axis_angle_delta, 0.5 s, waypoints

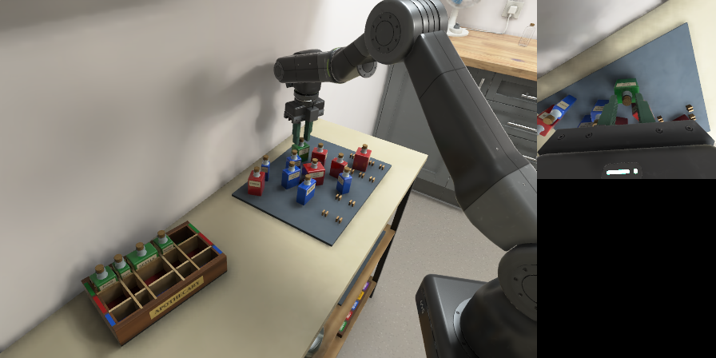R 461 -557 89, 0 1 -100, -74 -67 0, 30. Base. Camera 432 375 638, 10 -79 -61, -99 -16 4

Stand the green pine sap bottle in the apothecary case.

position: 0.0 0.1 -0.7; rotation: -0.74 -0.51 0.44 0.5
base: 0.0 0.0 0.0
